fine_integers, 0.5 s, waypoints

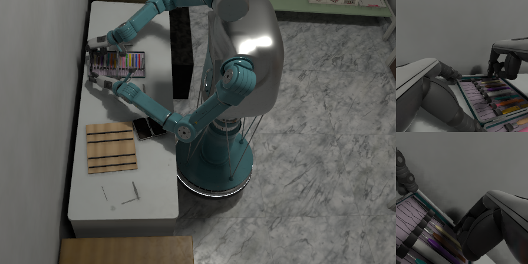R 639 -174 204, 28 -9 -96, 96 1 28, 0, tips 21 44 81, 17 48 125, 6 43 75. L 574 -62 200, 4 -82 -57, -100 1 -8, 96, tips 15 12 123, 21 -106 124, 4 -106 125. Base. Camera 435 1192 1598, -15 -56 -82, -99 7 13
63948,-17430,20405,20391,20279,1979,0,2102,4402,8051,1709,4838,12471,598,4340,7453,57438,-6153,19972,16159,-17086,9261,9600,1499,1238,12288,2119,-10566,12424,418,-10602,12480,0,0,0

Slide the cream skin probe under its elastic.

62803,-21923,19571,20305,20372,1995,0,2058,4437,7983,1713,4783,12483,621,4364,7488,57442,-6171,19966,16165,-17090,9259,9600,1507,1232,12291,2122,-10566,12424,418,-10609,12473,-1,2,-1
